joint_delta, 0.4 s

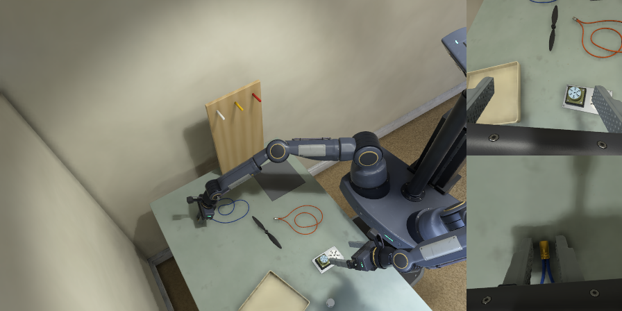R joints 41 79 37 30 122 -41 3, 690 -551 15, 45 -16 -88, -34 -94 0, 25. L joints -10 21 1 128 72 22 27, 405 11 257, 30 -70 -65, -93 -6 -36, 110. Torso joints 568. Base. Camera 871 204 1425, -29 -53 -79, -79 60 -11

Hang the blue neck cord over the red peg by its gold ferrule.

R499500501498501498498475 B500500500
